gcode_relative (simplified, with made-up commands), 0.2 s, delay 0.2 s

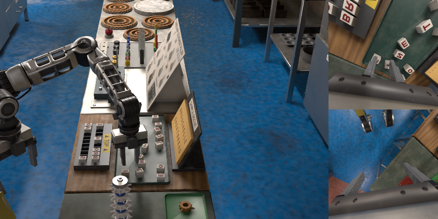R 404 -2 230, 0 0 -100, 0 100 0, 110. L 447 401 59, 0 1 -100, 54 84 0, 35. Base. Camera 1329 -547 1020, -53 68 -51, 78 62 2

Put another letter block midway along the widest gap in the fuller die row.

T2 G91 G1 X5.9 Y1.8 Z-3.1 A0.0 B0.1 C0.7 S34.7
